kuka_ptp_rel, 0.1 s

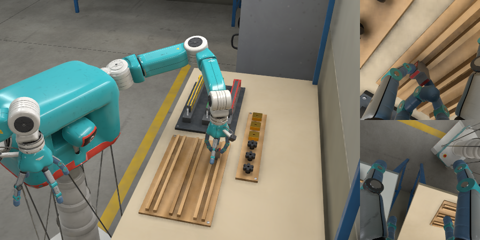R joints 115 81 -76 109 123 -105 -34, 375 -294 1144, 0 -1 -100, 0 100 -1, 126, tips 0 -73 123, 72 0 123, 0 72 123, -72 0 123. L joints 89 77 -89 102 -79 78 -23, 467 356 916, 0 0 -100, 43 -90 0, 72, tips 0 102 102, 19 0 127, 0 17 79, -18 0 127. Torso joints 385. Base. Camera 1140 -657 1871, -53 63 -56, 77 64 0

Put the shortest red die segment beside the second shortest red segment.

L: PTP_REL {A1 0.85, A2 0.35, A3 0.53, A4 -0.11, A5 0.71, A6 1.22, A7 -0.18}
